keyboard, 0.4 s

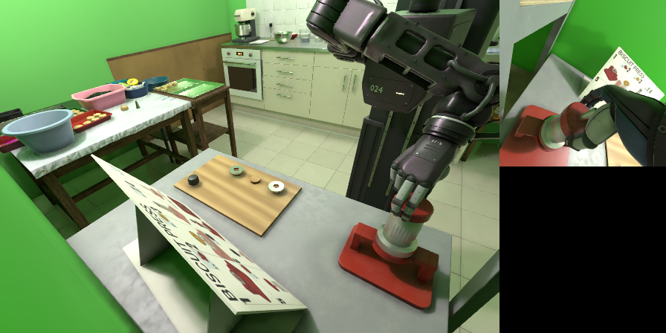R 266 309 289, 0 100 0, -82 0 -57, 54, tips 14 7 105, 20 74 105, 6 73 105, -8 36 47, -18 35 43. Base. Camera 1327, -4 58 81, 100 7 0

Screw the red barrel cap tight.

> q6 z13 thumb -1 -11 0 index 0 7 0 middle 0 8 0 ring 0 0 2 little 0 1 1
